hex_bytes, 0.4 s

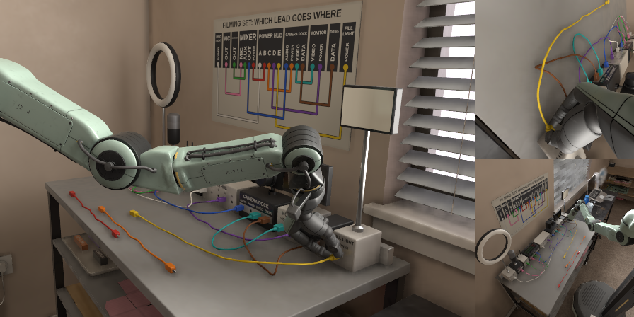R 205 375 813, 69 72 3, -50 46 73, 1, tips 19 41 149, 22 68 150, 8 54 77, -13 52 68. Base. Camera 1217, 1 22 98, 100 -3 0

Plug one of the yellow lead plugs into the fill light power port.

7F5804807800800800FFF7FF84F7DF80E7BE7E1800800800800800800800800800
